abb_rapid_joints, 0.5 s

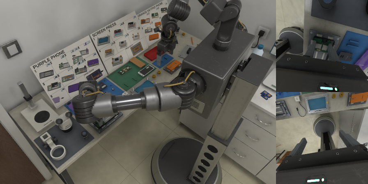R joints 124 1 -89 127 -69 28 -139, 316 -8 1153, 0 0 -100, 0 -100 0, 110. L joints 89 51 -118 99 -62 -5 42, 477 398 860, 0 0 -100, 100 -9 0, 40. Torso joints 790. Base. Camera -163 841 1967, 41 -52 -75, -78 -62 0
T_ROB_R: MoveAbsJ [124.1,1.4,-88.7,127.2,-69.2,27.7,-138.6], vmax, fine, tool0;
T_ROB_R: g_MoveTo 110.0;
T_ROB_L: MoveAbsJ [89.0,51.5,-117.6,99.5,-62.0,-4.9,41.6], vmax, fine, tool0;
T_ROB_L: g_MoveTo 40.0;
Set_torso [790.3];
Set_base [0.0,0.0,0.0];

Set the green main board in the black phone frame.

T_ROB_L: MoveAbsJ [88.0,51.2,-117.7,98.8,-61.2,-5.3,41.1], vmax, fine, tool0;
T_ROB_L: g_MoveTo 55.3;
